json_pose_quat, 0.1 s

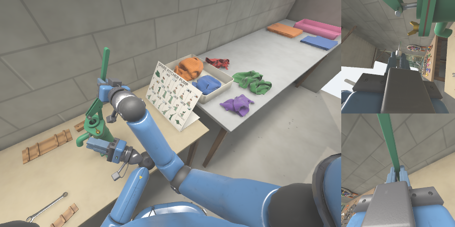R 560 201 448, 80 58 -15, 46 -76 -47, 13. L 382 263 307, 27 89 36, -14 40 -90, 14. Base. Camera 106 -8 786, 63 -7 -78, -11 -99 0
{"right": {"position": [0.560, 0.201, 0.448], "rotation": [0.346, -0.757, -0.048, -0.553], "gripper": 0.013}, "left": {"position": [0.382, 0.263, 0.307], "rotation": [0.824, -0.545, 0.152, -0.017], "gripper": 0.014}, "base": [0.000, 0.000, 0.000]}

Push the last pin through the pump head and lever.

{"right": {"position": [0.559, 0.200, 0.450], "rotation": [0.349, -0.755, -0.047, -0.553], "gripper": 0.000}, "left": {"position": [0.428, 0.232, 0.325], "rotation": [0.834, -0.533, 0.138, 0.029], "gripper": 0.010}}
